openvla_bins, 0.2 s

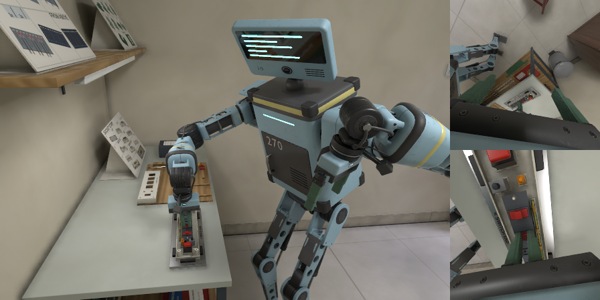R -145 277 1147, 4 89 46, -99 10 -10, 11. L 236 109 723, -18 84 51, -74 23 -63, 110. Base. Camera 715, 2 -94 -35

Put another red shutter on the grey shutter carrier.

129 129 131 111 125 135 0 128 128 128 128 128 128 255 128 128 128
